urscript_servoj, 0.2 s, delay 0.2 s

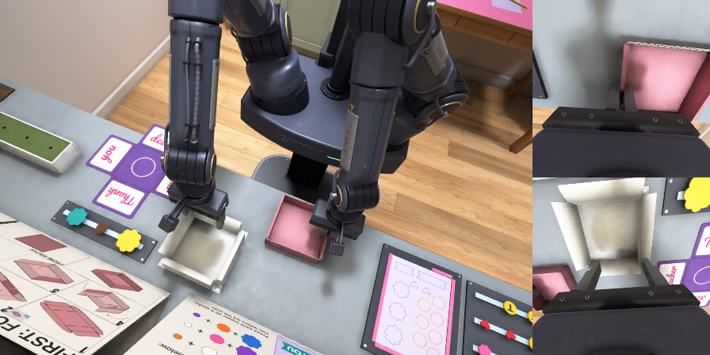R joints -16 41 -16 104 -15 38 16, 462 -177 84, 0 0 -100, -1 -100 0, 76. L joints -52 62 -46 122 -124 -26 149, 360 108 19, 0 0 -100, 1 -100 0, 6. Torso joints 543. Base. Camera 694 9 745, -50 -12 -86, -36 93 9
servoj([-0.2866, 0.7226, -0.2859, 1.8156, -0.2650, 0.6630, 0.2853]) # right
rq_move(80) # right
servoj([-0.9126, 1.0838, -0.8111, 2.1275, -2.1585, -0.4486, 2.5930]) # left
rq_move(242) # left
set_torso([0.543])
set_base([0.000, 0.000, 0.0000])

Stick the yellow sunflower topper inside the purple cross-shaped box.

servoj([-0.0690, 0.7648, -0.2560, 1.5792, -0.2483, 0.7815, 0.0693]) # right
servoj([-0.9073, 1.0868, -0.8073, 2.1242, -2.1576, -0.4502, 2.5910]) # left
rq_move(255) # left
set_base([0.000, 0.000, -0.0003])
